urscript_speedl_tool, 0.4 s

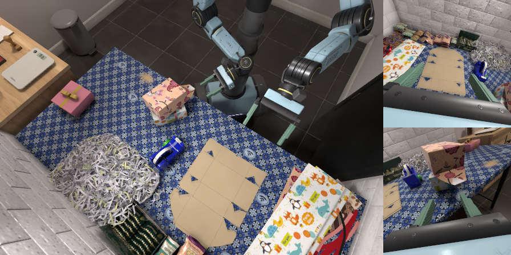R 49 769 508, -85 36 -39, -40 5 92, 62. L 212 568 217, -49 53 -69, -82 0 58, 110. Camera 838, -2 93 38, 100 3 0

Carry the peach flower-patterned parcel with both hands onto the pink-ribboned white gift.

speedl(in_tool([-0.030, -0.022, 0.116, -0.12, 0.16, -0.06]), a=5) # right
rq_move(112) # right
speedl(in_tool([0.000, 0.000, 0.000, 0.00, 0.00, 0.00]), a=5) # left
rq_move(0) # left
